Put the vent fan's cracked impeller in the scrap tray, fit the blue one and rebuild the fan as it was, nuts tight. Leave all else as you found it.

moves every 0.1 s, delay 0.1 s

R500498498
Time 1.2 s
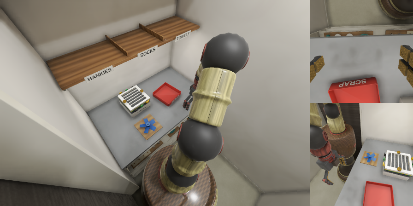C554 R567693388500600500423500436132e542548319

B496498500
B484495500
B469490500
B456486500
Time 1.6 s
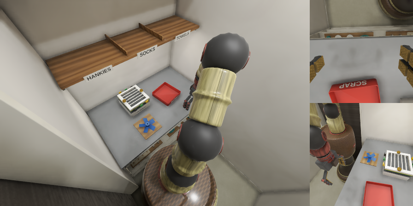C555 R569693386500600499423500436132e545548317

B450483500
B450483500
R497499501 B456485500
B467489500
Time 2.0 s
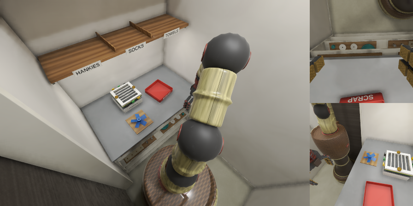C554 R567693388499600500423499436132e540548320

B483494500
hold
hold
hold
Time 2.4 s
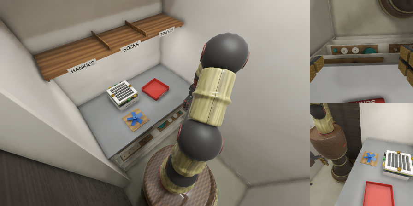C554 R566693388500600500423500436132e542548319

hold
hold
hold
hold
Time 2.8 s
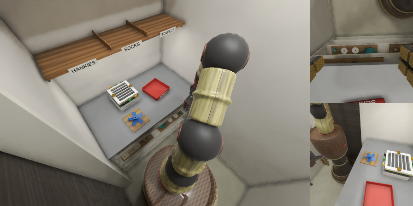C554 R567693387500600499423499436132e542548319

hold
hold
hold
hold
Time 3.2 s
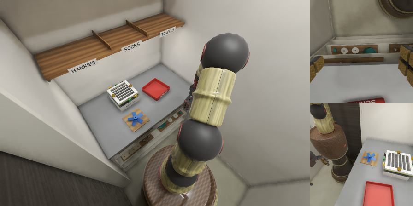C554 R567693387500600499423499436132e542548319

hold
Re500503500
hold
Re499506497
R500496499e498506496
Re498508495
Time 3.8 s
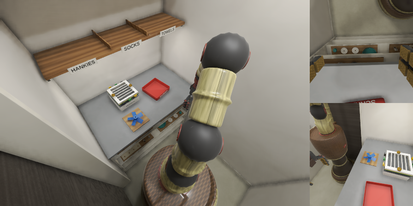C554 R567691388500600500423500436132e542548318

Re498508495
Re498510495
Re497511494
Re497512493
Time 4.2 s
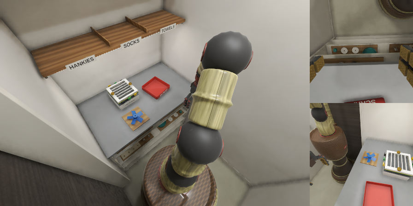C554 R567686388500600499423500436132e540546315

R500498498e497513492
Re497513492
Re497513493
Re497512494
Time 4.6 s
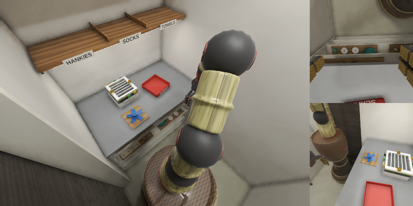C554 R567678388500600500423500436132e539543311

Re498512495
Re497512494
Re497513494
Re497513494
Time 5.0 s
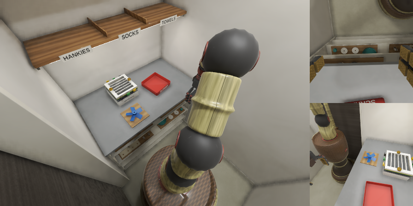C554 R567672388500600500423500436132e538541307

Re497512494
Re498512495
Re498512495
Re498512495
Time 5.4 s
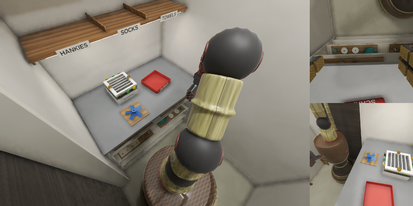C554 R567666388500600500423500436132e537539305

R499498498e498512495
Re498512495
Re498512496
Re498512496
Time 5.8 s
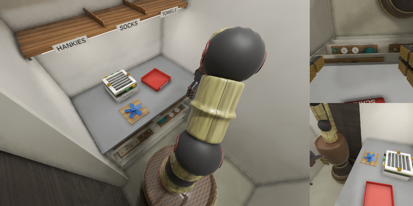C554 R567659388500600500423500436132e536538302

Re498512496
Re498512496
Re498511497
R500499498e499510497
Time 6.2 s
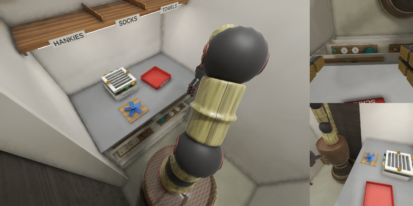C554 R567653388500600500423500436132e535537300

Re499510498
Re499510498
Re499510498
Re499510498
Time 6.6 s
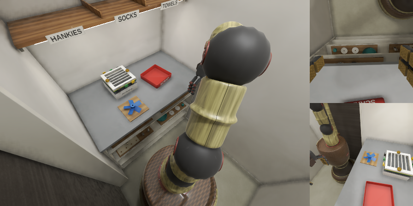C554 R567649388500600499423499436132e534536298

Re499510498
Re499510498
Re499510498
Re499510498
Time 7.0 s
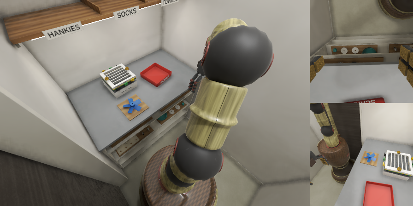C554 R567645388500600500423500436132e534535297

Re499510498
Re499510498
Re499510498
Re499510498
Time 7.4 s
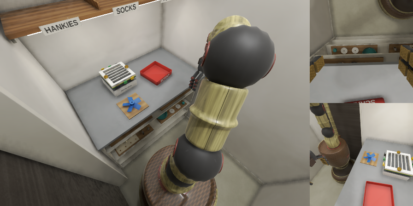C554 R567640388500600500423500436132e533535295

R500499498e499510498
Re499510499
Re499509499
Re499509499
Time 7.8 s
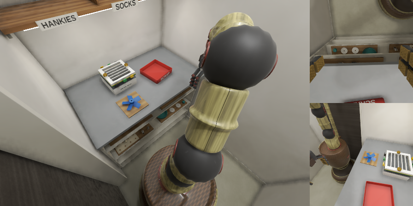C554 R567636388500600500423500436132e533534294

Re499509499
Re499509500
hold
hold
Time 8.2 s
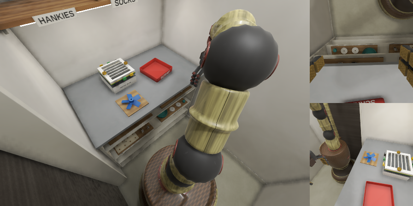C554 R567632388500600499423500436132e533533293

hold
hold
R500498499500500500460
R499489499500500500460
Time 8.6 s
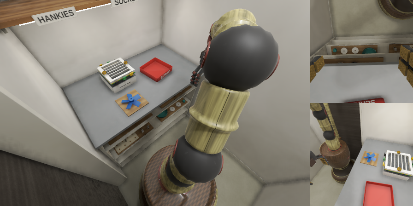C554 R567632388500600499423499436132e533533294

R497481500500501500460
R489481503500505500500
R478489509500509500500
R464497517500515500460
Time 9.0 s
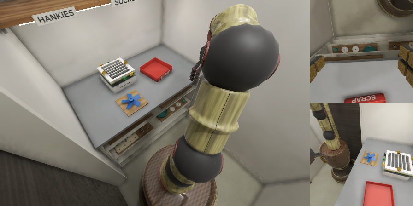C554 R563626390500600499419500441125e531533293

R454501522500519500460
R448503524500522500460
R446503524501522501460
R446504524501523501460
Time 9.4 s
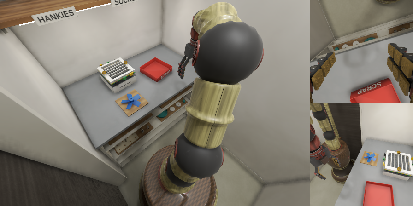C554 R544627400501600499406500466089e528534299

R447504525501523501460
R446504526501523501460
R446503525501522501500
R446503525501522501500
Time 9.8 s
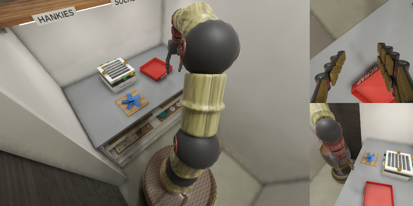C554 R522630410500600499400500498053e523537308

R446503525501523501500
R446504525501523501500
R446504525501523501500
R446503525501523501500
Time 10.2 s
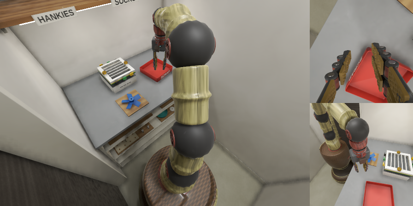C554 R501632421501600499404501529040e516542319

R446503526501523501500
R446503526501523501500
R447504525501523501500
R447506525501523501500
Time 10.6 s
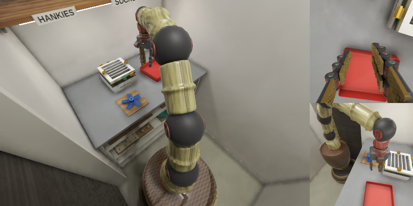C554 R480634432501600500419501558040e507549331

R447509524501522501500
R447508525501522501500
R447505525501522501500
R449501524501522501500
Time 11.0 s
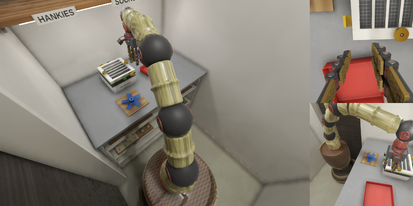C554 R459637442500600500440501580040e496562344

R453499521501520501500
R465497516501515501500
R477496510500510500500
R490495504500505500500
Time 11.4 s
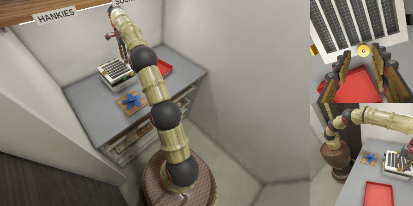C554 R444637450501600500460501592040e487577353

R497497500
R501498498501500501500
hold
hold
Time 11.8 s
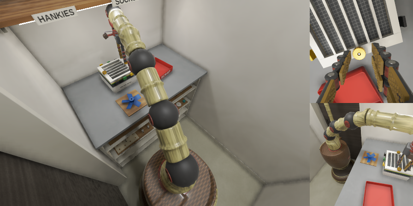C554 R443637450500600500461500592040e486578354

R501499499
hold
R501498498500504500500
R502499497500510500500
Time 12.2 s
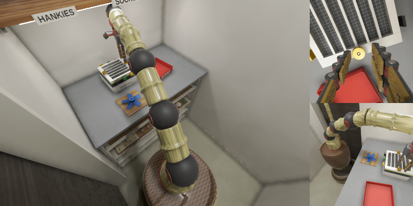C554 R443637450500600500463500593040e486579354

R503499497500519500500
R504500497500529500500
R504501497500536500500
R504503497500540500500
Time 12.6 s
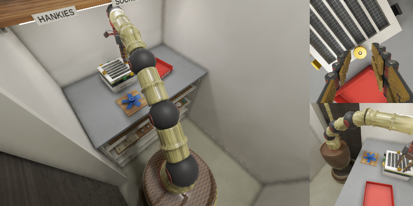C554 R444638450500600500498500600040e487578354

R502505497501542501500
R501507498501543501500
R500508497500539500500
R500506498500533500500
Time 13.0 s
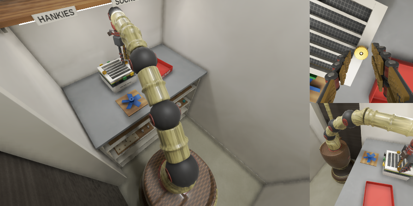C554 R444641450500600500553500585040e487576353

R500506498500524500500
R501505498500515500500
R501505498500507500500
hold
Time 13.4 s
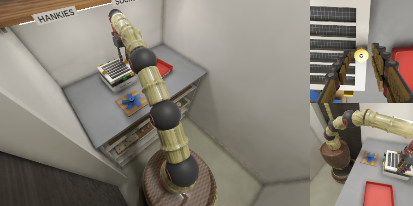C554 R445644450500600500572500569040e487576353

hold
hold
hold
hold
hold
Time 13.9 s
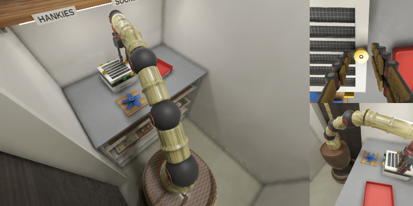C554 R445644450500600500572500569040e487576353

R500498497
R500497497
R500496497
hold
hold
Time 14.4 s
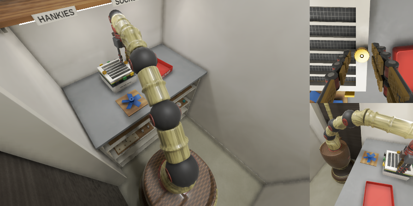C554 R444643449500600500572500569040e487576353

hold
R501499498500500500476
R501500498
R501500499501499500500
hold
R500498498500498500500
